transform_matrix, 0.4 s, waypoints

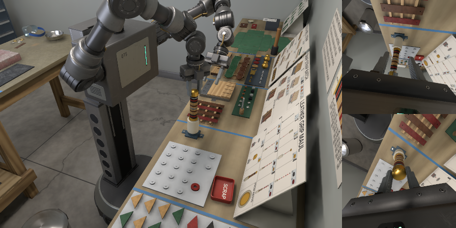R 432 8 227, 0 0 -100, 56 83 0, 34. L 431 170 201, 0 -64 -77, 100 0 0, 50. Base. Camera 852 -794 787, -45 66 -60, 84 54 -3
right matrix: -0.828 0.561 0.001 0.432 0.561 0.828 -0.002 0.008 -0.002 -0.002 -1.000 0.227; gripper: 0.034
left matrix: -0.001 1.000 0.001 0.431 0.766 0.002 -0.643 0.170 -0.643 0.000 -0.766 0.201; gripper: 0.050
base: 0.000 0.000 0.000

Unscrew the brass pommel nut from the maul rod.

right matrix: -0.829 0.559 0.003 0.432 0.559 0.829 -0.004 0.007 -0.004 -0.002 -1.000 0.227; gripper: 0.049
left matrix: -0.001 1.000 0.002 0.431 0.766 0.002 -0.643 0.170 -0.643 0.000 -0.766 0.201
